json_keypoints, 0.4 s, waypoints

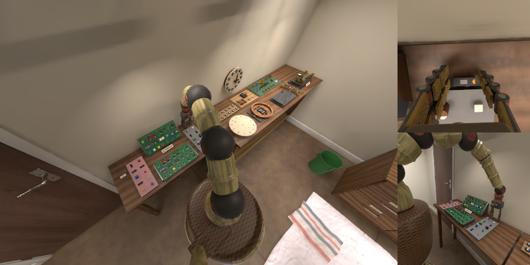R 693 -265 29, 9 -1 -100, -2 -100 0, 52. Base. Camera 37 141 959, 45 -38 -81, -64 -77 0
{"arm": {"points": [682.3, -264.7, 148.5, 693.5, -229.4, 28.8, 692.3, -301.3, 29.1]}, "base": [0.0, 0.0, 0.000]}

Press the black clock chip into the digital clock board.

{"arm": {"points": [682.6, -264.9, 148.4, 693.6, -240.1, 28.8, 692.8, -291.0, 29.0]}, "base": [0.0, -0.2, 0.000]}
